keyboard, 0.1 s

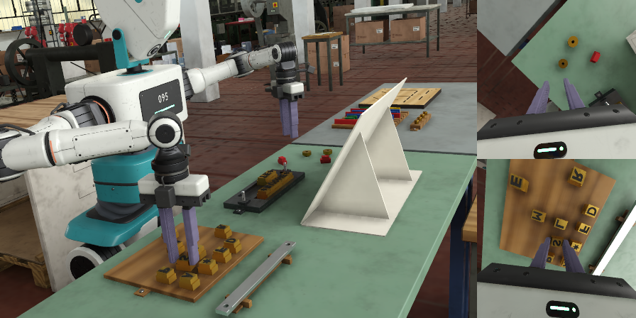R -157 468 899, 0 100 -1, 93 0 -35, 33. L 125 423 1597, 0 100 1, 43 1 -90, 38. Camera 496, -3 30 95, 99 10 0

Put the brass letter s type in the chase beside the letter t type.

R> x18
